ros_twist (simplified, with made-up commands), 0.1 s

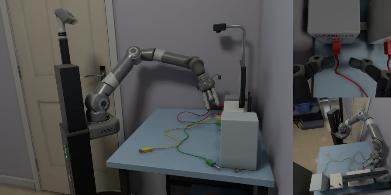R 730 -299 77, 31 -34 -89, -77 -64 -2, 27, tips 0 -26 158, 30 125 157, 0 24 160, -30 125 157. Camera -351 -1401 505, 46 86 -24, 87 -48 -6

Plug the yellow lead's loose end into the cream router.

twist: {linear: {x: -0.252, y: -0.088, z: 0.016}, angular: {x: -0.06, y: 0.06, z: -0.67}}
gripper: {position: 0.026}
thumb: {thumb_x: 0.000, thumb_y: 0.000, thumb_z: 0.000}
index: {index_x: 0.000, index_y: 0.000, index_z: 0.000}
middle: {middle_x: 0.000, middle_y: -0.009, middle_z: 0.002}
ring: {ring_x: 0.000, ring_y: 0.000, ring_z: 0.000}
